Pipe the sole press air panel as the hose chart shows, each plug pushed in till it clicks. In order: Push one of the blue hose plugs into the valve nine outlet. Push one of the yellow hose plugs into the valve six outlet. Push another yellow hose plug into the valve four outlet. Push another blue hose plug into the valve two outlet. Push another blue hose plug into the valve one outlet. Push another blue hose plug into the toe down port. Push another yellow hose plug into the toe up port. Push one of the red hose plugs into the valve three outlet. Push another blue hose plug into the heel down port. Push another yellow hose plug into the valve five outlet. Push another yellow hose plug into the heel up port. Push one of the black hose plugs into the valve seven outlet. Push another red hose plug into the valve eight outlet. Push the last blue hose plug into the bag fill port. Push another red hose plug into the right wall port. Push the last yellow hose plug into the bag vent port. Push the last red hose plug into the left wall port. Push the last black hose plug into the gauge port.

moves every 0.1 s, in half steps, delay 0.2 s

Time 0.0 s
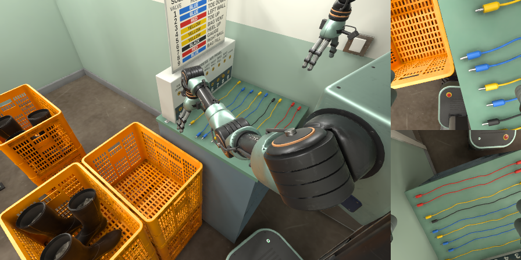C546 R614606440500600500417500444126t500425646i512574647m488574647e673510400 L493673427500600500583500556126t500575645i512426647m488426647e525620354

R501498496 L499498496
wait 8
Rt500501500i500499500m500499500
Rt500499498i500495500m500495500
Rt500513504i500480505m500480505
Rt500531508i500475505m500475505
Rt500531507i500475504m500475504
Rt500530504i500475502m500475502
Rt500519500i500475499m500475499
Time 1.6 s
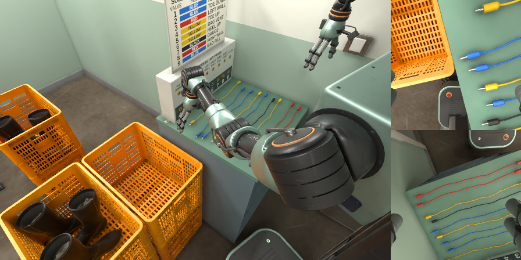C546 R614606440500600500417500444105t500437649i512558650m488558650e673510400 L493673427500600500583500556126t500575645i512426647m488426647e525620354

Rt500515499i500475498m500475498
Rt500512498i500477496m500477496
Rt500513496i500483496m500483496
Rt500512495
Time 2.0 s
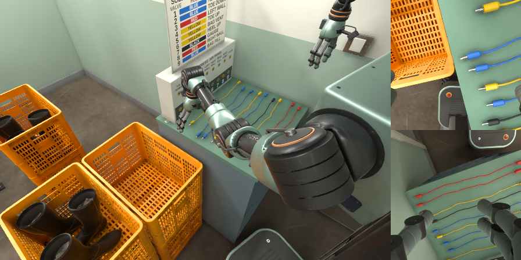C546 R614606440500600500417500444044t500467652i512528651m488528651e673510400 L493673427500600500583500556126t500575645i512426647m488426647e525620354

Rt500510495i500495498m500495498
hold
hold
Rt500501499
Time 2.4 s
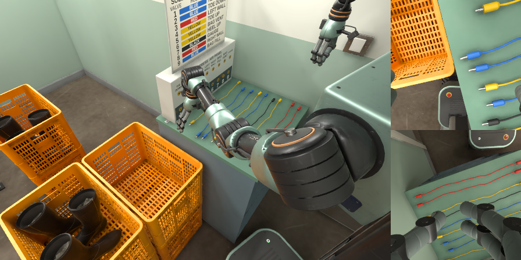C546 R614606440500600500417500444013t500482648i512512647m488512647e673510400 L493673427500600500583500556126t500575645i512426647m488426647e525620354

R499496496
R500496494
R500496494
hold
hold
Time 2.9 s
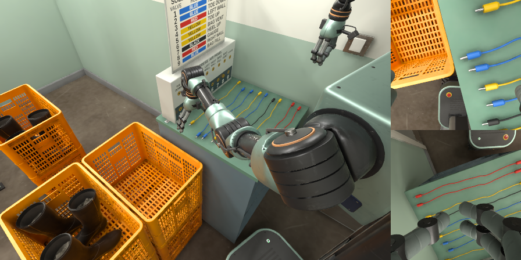C546 R614606440500600500417500444010t500485646i512512647m488512647e673510400 L493673427500600500583500556126t500575645i512426647m488426647e525620354

hold
R499498496
R494500495499498502500
R490504493498496507500
R485506492497494511500
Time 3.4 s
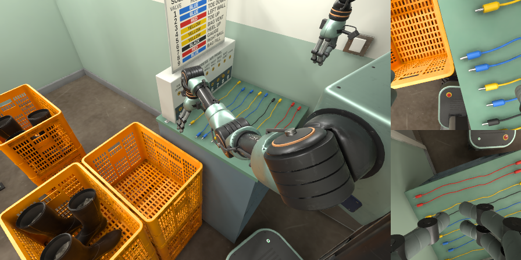C546 R614606440500600500417500444010t500485645i512512647m488512647e673510400 L494673427500600500583500556126t500575645i512426647m488426647e525620354

R481508491494492516500
R474510491494490521500
R468512491493488525500 L501498498
R464510490493486527500
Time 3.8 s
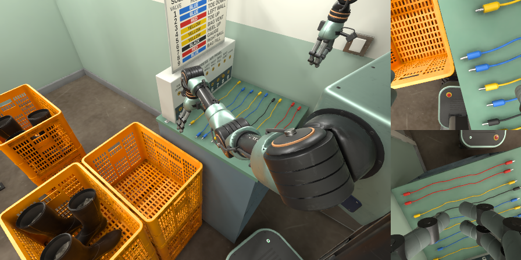C546 R610608439491599496421490440010t500485645i512512647m488512647e675513402 L493673427500600500583500556126t500575645i512426647m488426647e525620354

R457510489492486531500
R453508489494486535500
R450506492495486541500
R450504494496486545500
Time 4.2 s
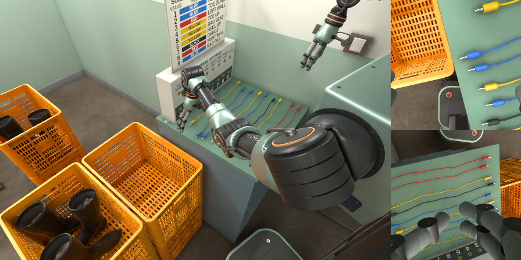C546 R602610437472595489430472434010t500485645i512512647m488512647e679519405 L494673427500600500583500556126t500575645i512426647m488426647e525620354

R449500496497488547500
R448496499499490548500
R449494502504494551500
R452490508507498552500
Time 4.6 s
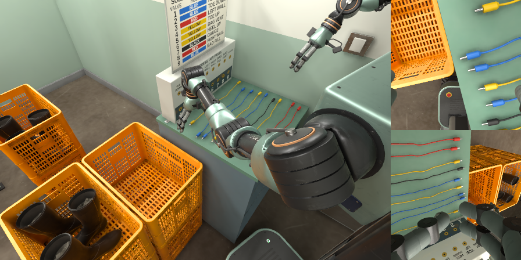C546 R590611437445582483449451429010t500485645i512512647m488512647e687532410 L494673427500600500583500556126t500575645i512426647m488426647e525620354

R456488513507502552500
R462486521509506552500
R468488526512512549500e522596498
R474490533513516546500e524598491
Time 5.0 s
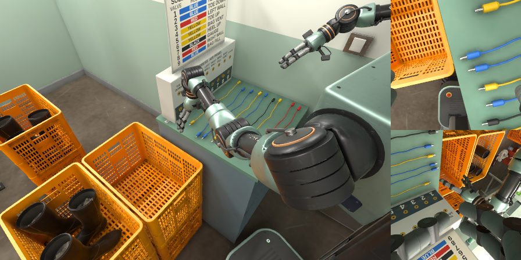C546 R580609439420557485470439427010t500485645i512512647m488512647e694549412 L494673427500600500583500556126t500575645i512426647m488426647e525620354

R481494537513520544500e520600484
R491498540514526540500e513606482
R498504544513530536500e512604469
R507514546511534530500e507604467
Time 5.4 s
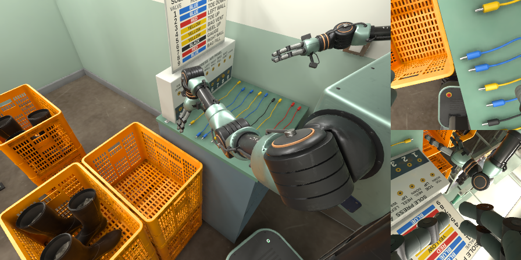C546 R575607448404529500481438424010t500485645i512512647m488512647e698569411 L494673427500600500583500556126t500575645i512426647m488426647e525620354

R513524546511536524500
R519530542509536518500
R522540539506538515500
R525548535503538510500
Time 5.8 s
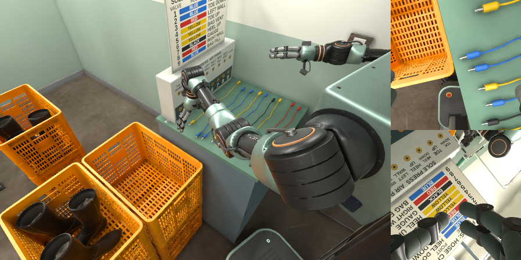C546 R576610459403509524475440424010t500485645i512512647m488512647e700590404 L494673427500600500583500556126t500575645i512426647m488426647e525620354

R527554528499538504500
R529560521498536499500
R527564515495532497500
R525568507494528493500e476562445 Le498496501
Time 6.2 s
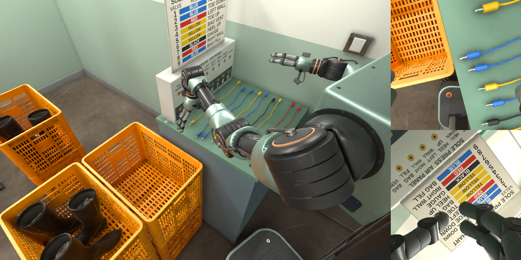C546 R581621467413503549460439432010t500485645i512512647m488512647e697609394 L494673427500600500583500556126t500575645i512426647m488426647e525620354

R523570502491526492500
R521572494489524491500
R519576486488520489500
R514564483488516489500
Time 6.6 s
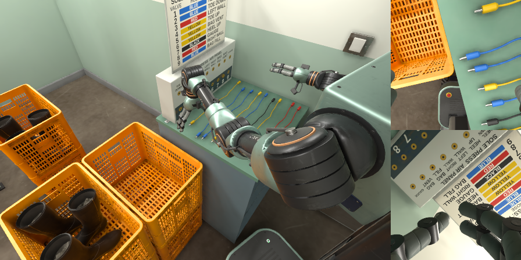C546 R586636470425510565445437445010t500485645i512512647m488512647e693622383 L494673428500600500583500556126t500575645i512426647m488426647e525620354

R511560482488514489500
R509554481487512491500
R506548479489508491500
R504542478490506493500
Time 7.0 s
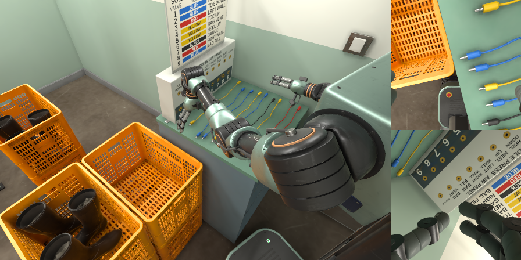C546 R589650467433520572435438457010t500485645i512512647m488512647e687631372 L494673427500600500583500556126t500575645i512426647m488426647e525620354

R501534481492506494500
R501528483492504494500
R500520485494502495500
R499510490497500497500
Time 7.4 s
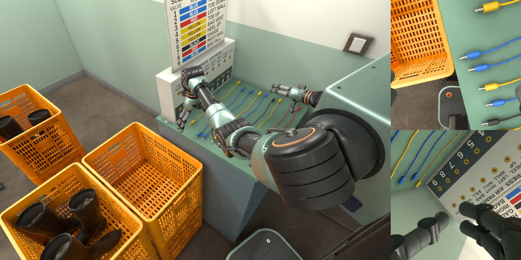C546 R590659463438529573430438465010t500485645i512512647m488512647e682635365 L494673427500600500583500556126t500575645i512426647m488426647e525620354

R500504494
hold
hold
hold
R499486498500494492500t500482497i500522494m500522494
